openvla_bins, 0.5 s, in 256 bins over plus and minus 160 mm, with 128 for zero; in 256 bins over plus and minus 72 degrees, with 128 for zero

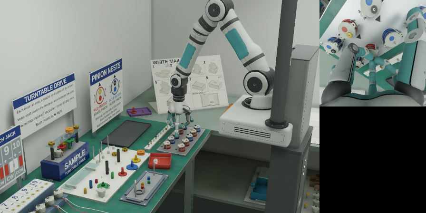R 93 108 2142, 0 94 35, -91 -15 40, 6, tips 0 -10 132, 102 -34 138, 7 9 133, -7 9 133, -105 -34 136. Camera 885, 0 -94 -35

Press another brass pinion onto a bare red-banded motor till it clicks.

129 134 129 128 128 128 0 128 129 127 127 129 129 127 127 127 129 127 127 131 129 130
